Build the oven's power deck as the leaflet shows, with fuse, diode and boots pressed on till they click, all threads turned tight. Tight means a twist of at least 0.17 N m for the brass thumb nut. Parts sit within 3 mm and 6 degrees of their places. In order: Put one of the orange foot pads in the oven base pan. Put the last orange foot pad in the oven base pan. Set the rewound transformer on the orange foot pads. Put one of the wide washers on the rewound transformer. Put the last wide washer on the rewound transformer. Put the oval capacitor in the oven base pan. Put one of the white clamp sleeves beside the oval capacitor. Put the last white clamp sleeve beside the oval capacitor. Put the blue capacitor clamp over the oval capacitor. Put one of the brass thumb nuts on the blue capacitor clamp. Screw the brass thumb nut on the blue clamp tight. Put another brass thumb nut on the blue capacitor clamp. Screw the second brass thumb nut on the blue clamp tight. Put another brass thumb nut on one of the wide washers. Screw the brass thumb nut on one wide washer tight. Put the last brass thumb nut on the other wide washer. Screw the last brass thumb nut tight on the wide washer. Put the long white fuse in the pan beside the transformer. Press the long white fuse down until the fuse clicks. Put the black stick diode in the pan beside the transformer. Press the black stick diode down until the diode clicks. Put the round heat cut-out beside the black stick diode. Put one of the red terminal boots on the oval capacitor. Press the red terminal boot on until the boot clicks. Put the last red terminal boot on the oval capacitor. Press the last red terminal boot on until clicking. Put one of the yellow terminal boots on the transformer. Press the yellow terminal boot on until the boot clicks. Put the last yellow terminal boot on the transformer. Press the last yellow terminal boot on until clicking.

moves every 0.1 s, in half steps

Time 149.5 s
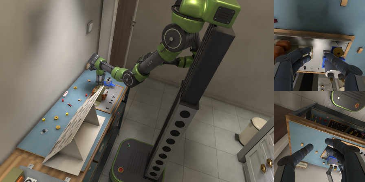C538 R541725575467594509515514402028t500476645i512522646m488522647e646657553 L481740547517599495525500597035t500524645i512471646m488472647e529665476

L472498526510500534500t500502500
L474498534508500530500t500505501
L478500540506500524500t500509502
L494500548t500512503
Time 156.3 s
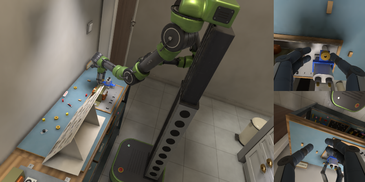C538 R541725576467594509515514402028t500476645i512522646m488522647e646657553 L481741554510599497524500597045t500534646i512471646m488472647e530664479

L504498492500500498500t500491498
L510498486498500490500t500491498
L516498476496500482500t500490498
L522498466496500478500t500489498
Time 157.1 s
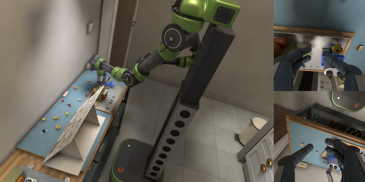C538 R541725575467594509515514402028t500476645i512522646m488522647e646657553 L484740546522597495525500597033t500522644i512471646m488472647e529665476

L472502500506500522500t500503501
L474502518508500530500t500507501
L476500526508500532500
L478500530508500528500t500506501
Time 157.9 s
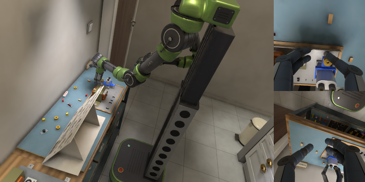C538 R541725575467594509515514402028t500476645i512522646m488522647e646657553 L476741553500600500525500597036t500525644i512471646m488472647e531665477

L538500502494500478500t500513502
L534496480492500470500t500503501
L530494472492500468500t500496500
L526496464494500472500t500493499
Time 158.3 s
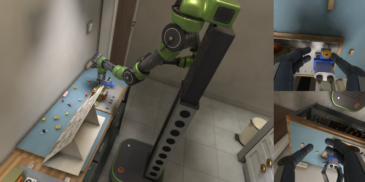C538 R541725576467594509515514402028t500476645i512522646m488522647e646657553 L483741553515599497525500597047t500536647i512471646m488472647e530664479

L522498460494500478500t500493499
L506498454t500491498
L490498454498500496500t500491498
L476498474502500510500t500493499
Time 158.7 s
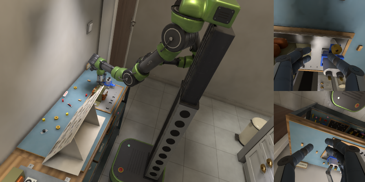C538 R541725576467594509515514402028t500476645i512522646m488522647e646657553 L483740547522597495525500597039t500528645i512471646m488472647e529664477

L474502498506500522500t500497500
L474502518508500530500t500501501
L476502524508500532500t500503501
L476500530508500530500t500506501
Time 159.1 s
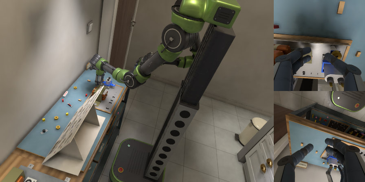C538 R541725575467594509515514402028t500476645i512522646m488522647e646657553 L479741548508600498525500597032t500521644i512471646m488472647e531666475

L478500540506498522500t500509502
L492500548504498514500t500512502
L512500550502500504500t500515503
L530502528498500490500t500516503
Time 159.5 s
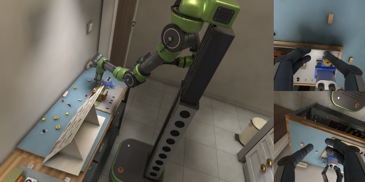C538 R541725575467594509515514402028t500476645i512522646m488522647e646657553 L477741554501600500524499597040t500528645i512471646m488472647e532665477

L538502500494500478500t500514502
L534496480492500470500t500503500
L530494472492500468500t500496499
L524494466494500472500t500493499
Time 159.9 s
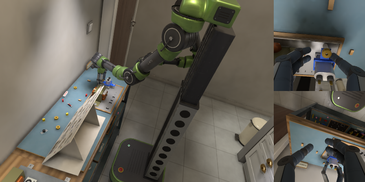C538 R541725576467594509515514402028t500476645i512522646m488522647e646657553 L483741553515599497524500597047t500536646i512471646m488472647e530664479

L522496460494500478500t500492499
L506498454t500491499
L490498454498500496500t500490499
L478500474502500510500t500493499
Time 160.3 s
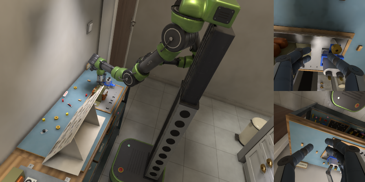C538 R541725576467594509515514402028t500476645i512522646m488522647e646657553 L483740547522597495524500597039t500527645i512471646m488472647e529664477

L474502498506500522500t500497499
L474502518508500530500t500502500
L474502524508500532500
L474500530508500530500t500506501
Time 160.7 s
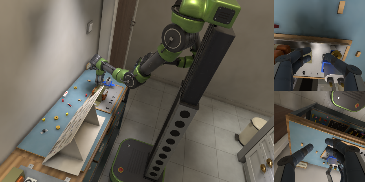C538 R541725575467594509515514402028t500476645i512522646m488522647e646657553 L480741547510599498524500597033t500522644i512471646m488472647e531666475

L476500540506500524500t500509502
L492500548t500512503
L508502552t500515504
L520502542t500517504
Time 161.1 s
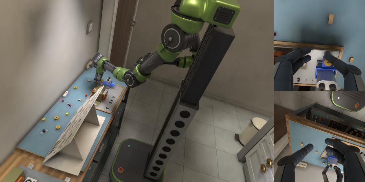C538 R541725575467594509515514402028t500476645i512522646m488522647e646657553 L476741554500600500524500597034t500522644i512471646m488472647e532665477

L522502524500500500500t500517503
hold
Lt500497499
Lt500493499
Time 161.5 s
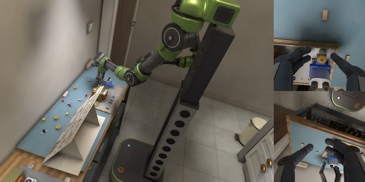C538 R541725576467594509515514402028t500476645i512522646m488522647e646657553 L479741557500600500525500597046t500535646i512471646m488472647e532665478

Lt500493499
L498500498
hold
L504498502498502496500t500495500i500505500m500505500
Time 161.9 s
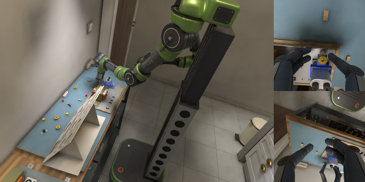C538 R541725576467594509515514402028t500476645i512522646m488522647e646657553 L479741556500600500524500597041t500530646i512471646m488472647e532665478

L510498508498506488500t500495500
L516500510496508482500t500495500i500505500m500505500
L516502512496508480500t500495498i500503499m500503499
L514502508496506484500t500485495i500511497m500511497
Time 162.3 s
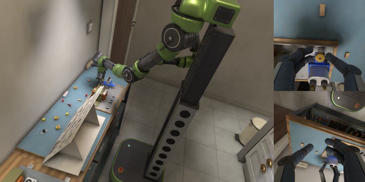C538 R541725576467594509515514402028t500476645i512522646m488522647e646657553 L481742558508600498528500596029t500523645i512477646m488478646e529662481

Lt500495500i500504500m500504500
Li500503501m500503501
Lt500506502i500501502m500497501
Li500503501
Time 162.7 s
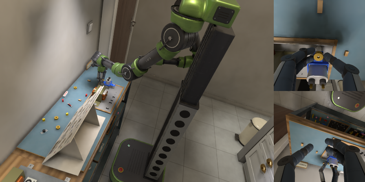C538 R541725576467594509515514402028t500476645i512522646m488522647e646657553 L481742559511599497529499596023t500521645i512482647m488480646e527661483

Li500505500
Li500505500
Li500505500
Lt500490497i500507497m500507498
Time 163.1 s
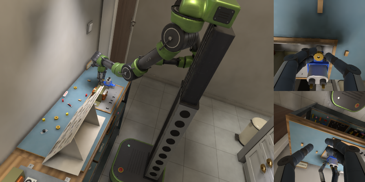C538 R541725576467594509515514402028t500476645i512522646m488522647e646657553 L481742559511599497529499596024t500523645i512486647m488479646e527661483

Lt500475489i500518491m500519493
Lt500465480i500527485m500528488
Lt500468480i500526485m500527487
Lt500471484i500523488m500525489
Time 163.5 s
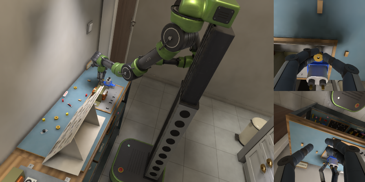C538 R541725576467594509515514402028t500476645i512522646m488522647e646657553 L481742559511599497529500596010t500515642i512491644m488483645e527661484

Lt500469481i500525487m500528486
L504496498502516500500i500524487
L504496498506542498500m500529486
L506496498508564498500
L506496498508572496500
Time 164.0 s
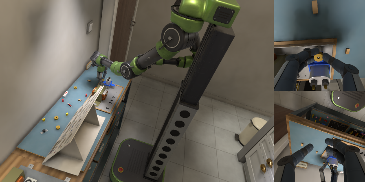C538 R541725576467594509515514402028t500476645i512522646m488522647e646657553 L481742559511599497543498590010t500515642i512492644m488484645e524658486

L506496498508560498500
Li500520490
L508496496504520498500i500515492m500530485
Li500511494
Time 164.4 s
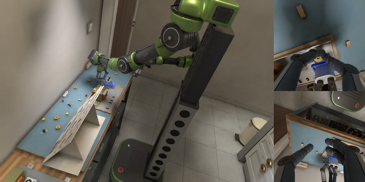C538 R541725576467594509515514402028t500476645i512522646m488522647e646657553 L482742559511599497564496577001t500513642i512507637m488482645e520654490

Lt500472483i500507496
hold
hold
L500502496t500488494i500503498m500518493
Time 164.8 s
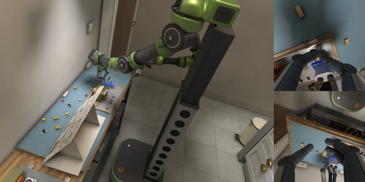C538 R541725576467594509515514402028t500476645i512522646m488522647e646657553 L482741559511599497565495575000t500508639i512507637m488481646e520653490

Lt500504502i500501500m500499500
Lt500505502i500499500m500498500
Lt500506502i500497500m500497500
L504506500t500507502i500496501m500496500
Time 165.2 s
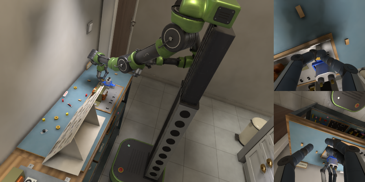C538 R541725575467594509515514402028t500476645i512522646m488522647e646657553 L482741559512599498565494575000t500510640i512506637m488480646e519653490

Lt500514504i500484505m500492500
Lt500529505i500473508m500484500
Lt500528504i500463509m500488500
Lt500514502i500461508m500493500
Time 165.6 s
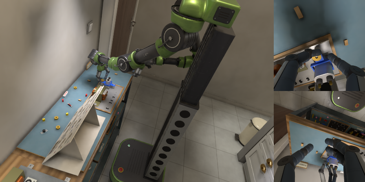C538 R541725576467594509515514402028t500476645i512522646m488522647e646657553 L482741560511599498566494575038t500534645i512492640m488467647e519652491

Lt500502501i500460506
Li500486501
Li500499500
L500496498t500499500i500507500
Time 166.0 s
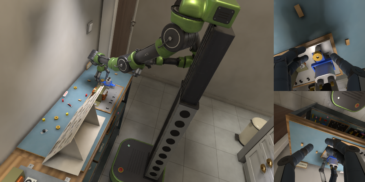C538 R541725576467594509515514402028t500476645i512522646m488522647e646657553 L482742559511599497565495575057t500537646i512460646m488466646e519653491

hold
hold
L500498496
hold
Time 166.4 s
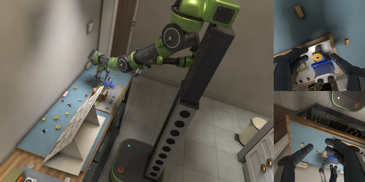C538 R541725576467594509515514402028t500476645i512522646m488522647e646657553 L482741559511599497565495575054t500536645i512465647m488466646e519653491

hold
hold
hold
L502496496t500495500i500505500m500505500
L500492494
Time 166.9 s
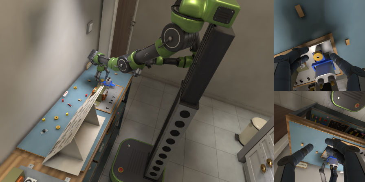C538 R541725576467594509515514402028t500476645i512522646m488522647e646657553 L482741559511599497565495575053t500536646i512466647m488466647e519653490

L500496494t500495500i500505500m500505500
L500500494t500499500i500501500m500501500
L502504496t500489497i500509498m500508498
Lt500497500i500502500m500502500
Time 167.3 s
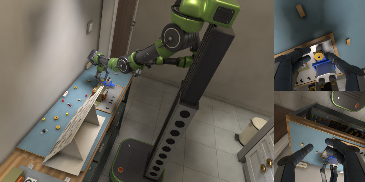C538 R541725576467594509515514402028t500476645i512522646m488522647e646657553 L482741559511599497565495575037t500527644i512473646m488473646e520653490

Lt500488497i500509498m500509498
Lt500503501i500498501m500498501
hold
hold
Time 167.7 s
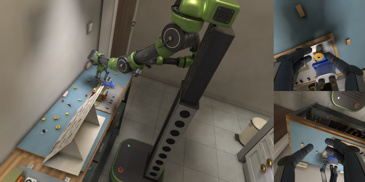C538 R541725576467594509515514402028t500476645i512522646m488522647e646657553 L482741559511599497565495575037t500527645i512473646m488473646e520653490

L500498498498478500500t500498500i500502500m500502500
L500498498494456502500t500483495i500513497m500513497
L502500496494442502500t500496500i500505500m500505500
L502500496494442502500t500493499i500507499m500506499
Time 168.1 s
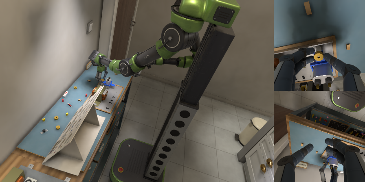C538 R541725576467594509515514402028t500476645i512522646m488522647e646657553 L481742559511599497549497587022t500519643i512480646m488480645e522656487

L502498496498458502500t500485495i500513496m500513496
Lt500470484i500525489m500525489
Lt500468480i500526487m500527487
Lt500468480i500523489m500528487
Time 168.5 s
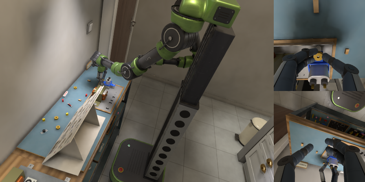C538 R541725576467594509515514402028t500476645i512522646m488522647e646657553 L482742559511599497536498593011t500514642i512489643m488484644e526660484

L500496496500500500500t500469481i500521491
L502496496500504500500i500520491
L502496496502528498500
L502498496506554498500m500528486
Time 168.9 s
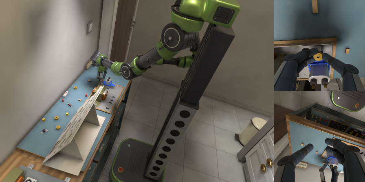C538 R541725576467594509515514402028t500476645i512522646m488522647e646657553 L482742559511599497541498591011t500514642i512489643m488484645e525659485

L502498496508568498500
L504496496508568498500
L504496496506550498500
hold
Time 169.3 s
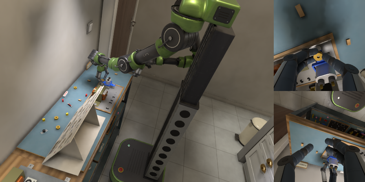C538 R541725576467594509515514402028t500476645i512522646m488522647e646657553 L482742559511599496567496574011t500515642i512489643m488484645e520653490

hold
hold
hold
L502496496502504498500
hold
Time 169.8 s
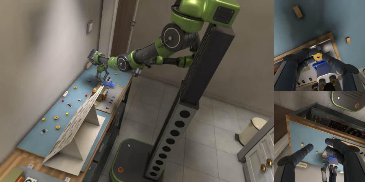C538 R541725576467594509515514402028t500476645i512522646m488522647e646657553 L482742559511599496569495572011t500514642i512489643m488484645e519652491

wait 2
Lt500476487i500516493m500522490
Lt500491496i500506498m500508497
Lt500501500i500499500m500499500
L502498496t500502500i500498500m500498500
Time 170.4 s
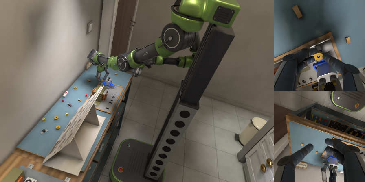C538 R541725576467594509515514402028t500476645i512522646m488522647e646657553 L482741559511599497570494571015t500517643i512487644m488483645e518651491

Lt500502500i500497500m500497500
Lt500503500i500497500m500496500
Lt500508502i500489502m500492501
Lt500510502i500486502
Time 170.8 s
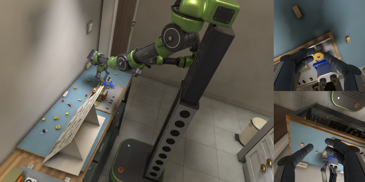C538 R541725576467594509515514402028t500476645i512522646m488522647e646657553 L482742559512599497570494571027t500522644i512480645m488477646e518651491

Lt500507502i500489502
Li500495501
L500498498500496502500t500497501i500503501m500503501
L500498498498478502500t500496500i500503500m500503500
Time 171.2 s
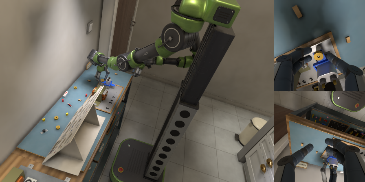C538 R541725576467594509515514402028t500476645i512522646m488522647e646657553 L482741559511599497570494571034t500526645i512474647m488475647e518651491

L500498498496456502500t500483495i500513497m500513497
L500500496492434502500t500496499i500504499m500504499
L500498496492420502500t500485494i500513496m500513496
L500498496492416502500t500507503i500496502m500495502
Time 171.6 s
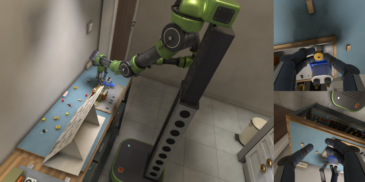C538 R541725576467594509515514402028t500476645i512522646m488522647e646657553 L482742559512599496543498590017t500517643i512484644m488483645e523657487

L500498498494422502500i500500502m500496502
L498498498496444502500t500499500i500499501m500501500
Lt500480492i500515495m500516495
Lt500465481i500526488m500528488
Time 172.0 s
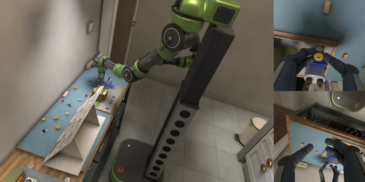C538 R541725576467594509515514402028t500476645i512522646m488522647e646657553 L481742558512599497515501599015t500516643i512484645m488484645e529662482

Lt500503502i500499501m500498501
Lt500489496i500511496m500509497
Lt500475487i500522490m500520491
Lt500469481i500526487m500526487
Lt500475487i500522490m500521491
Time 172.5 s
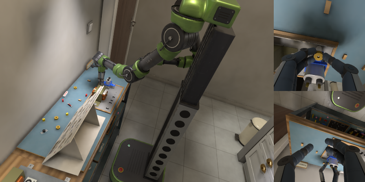C538 R541725576467594509515514402028t500476645i512522646m488522647e646657553 L481742559512599497514501599014t500515643i512484646m488484645e529662482

Li500524489m500521491
L502498496502504500500t500472484i500527487m500524489
L502498496504528500500t500469481i500529485m500527487
L502498498506554498500t500468480i500531484m500528486
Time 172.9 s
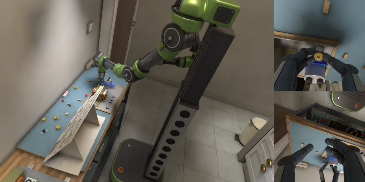C538 R541725576467594509515514402028t500476645i512522646m488522647e646657553 L482742558511599497520501598014t500515643i512484646m488485645e529662482

L502498498508568498500
L502498498510568496500
L502496496508550498500i500521489m500529485
L502496496506530498500
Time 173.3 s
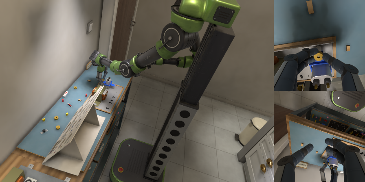C538 R541725576467594509515514402028t500476645i512522646m488522647e646657553 L482742559511599497549497587011t500515643i512489644m488485645e524658486

hold
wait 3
Lt500474486i500516493m500522490
Lt500491496i500506498m500508497
Lt500501500i500499500m500499500
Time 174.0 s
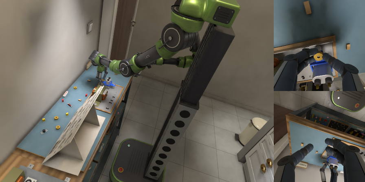C538 R541725576467594509515514402028t500476645i512522646m488522647e646657553 L482742559511599497552497585012t500516643i512488645m488484645e523657487

Lt500502500i500498500m500498500
L502498498t500502500i500497500m500497500
Lt500502500m500498500
Li500498500m500498500
hold
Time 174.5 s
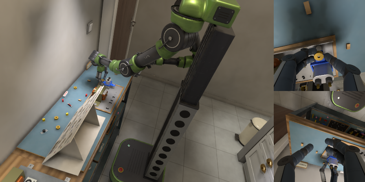C538 R541725576467594509515514402028t500476645i512522646m488522647e646657553 L482741559512599497553496585020t500520644i512485645m488481646e523657487

L502498498500498500500t500499500m500500499
L502498498498488500500t500498500m500501500
L500498498496476500500
L500500498496470502500m500499501
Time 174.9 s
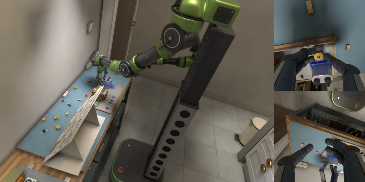C538 R541725576467594509515514402028t500476645i512522646m488522647e646657553 L482741559512599497547497588019t500519644i512484645m488481646e523657487

L500500496498470502500t500500502i500500502m500501501
L502500496498478502500t500504502i500501502m500503501
hold
L502498498500494500500i500504500m500505500
